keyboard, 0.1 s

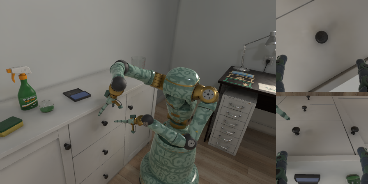R -124 451 728, -35 91 22, -53 0 -85, 83, tips 0 -50 97, 0 49 96. L -63 603 848, -87 36 34, -49 -53 -69, 83, tips 0 49 96, 0 -49 97. Camera 730, 3 43 90, 100 -6 0

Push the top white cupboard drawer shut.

esc
